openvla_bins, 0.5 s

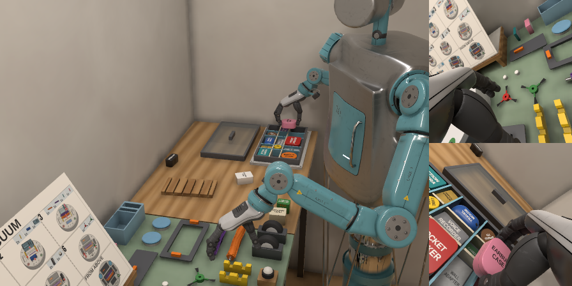R 306 -87 2044, 3 91 42, -98 -7 20, 54, tips 15 11 124, 24 80 125, 6 80 125. L 50 262 1223, 3 90 43, 98 -12 18, 96, tips 15 12 123, 21 -106 124, 4 -106 125. Base. Camera 1668, -3 -90 -43

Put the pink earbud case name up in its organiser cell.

157 128 145 129 137 132 104 128 128 128 128 128 128 128 128 128 128 128 128 128 128 128 255 128 128 128 128 128 128 128 128 128 128 128 128
